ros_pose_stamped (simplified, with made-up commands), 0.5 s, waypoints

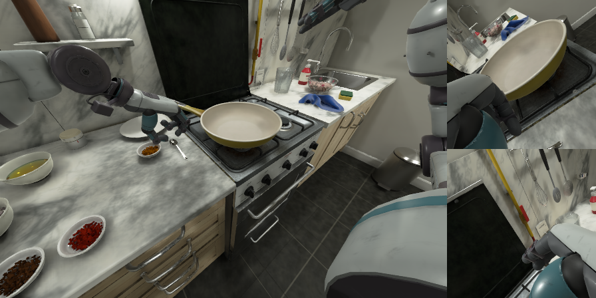R 556 -601 373, 64 51 -57, 58 -81 -6, 119, tips 21 -14 152, 30 130 154, 6 130 155. L 659 -159 84, 8 -8 -99, -3 100 -8, 10, tips 24 -37 133, 26 -80 135, 8 -55 93. Camera 245 -52 362, 61 -47 -64, -61 -79 0
right_pose: {position: {x: 0.5557, y: -0.6013, z: 0.3727}, orientation: {x: -0.848, y: -0.258, z: -0.431, w: 0.169}}
right_gripper: {position: 0.1190}
right_thumb: {thumb_x: 0.0213, thumb_y: -0.0135, thumb_z: 0.1519}
right_index: {index_x: 0.0300, index_y: 0.1295, index_z: 0.1536}
right_middle: {middle_x: 0.0057, middle_y: 0.1302, middle_z: 0.1545}
left_pose: {position: {x: 0.6595, y: -0.1594, z: 0.0838}, orientation: {x: -0.015, y: 0.998, z: -0.041, w: 0.037}}
left_gripper: {position: 0.0100}
left_thumb: {thumb_x: 0.0242, thumb_y: -0.0368, thumb_z: 0.1331}
left_index: {index_x: 0.0263, index_y: -0.0798, index_z: 0.1354}
left_middle: {middle_x: 0.0081, middle_y: -0.0547, middle_z: 0.0930}

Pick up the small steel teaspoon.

right_pose: {position: {x: 0.5550, y: -0.6017, z: 0.3727}, orientation: {x: -0.848, y: -0.258, z: -0.431, w: 0.170}}
left_pose: {position: {x: 0.6559, y: -0.1791, z: 0.0686}, orientation: {x: 0.008, y: 1.000, z: 0.002, w: -0.002}}
left_gripper: {position: 0.0098}
left_thumb: {thumb_x: 0.0241, thumb_y: -0.0367, thumb_z: 0.1326}
left_index: {index_x: 0.0263, index_y: -0.0801, index_z: 0.1355}
left_middle: {middle_x: 0.0081, middle_y: -0.0547, middle_z: 0.0934}
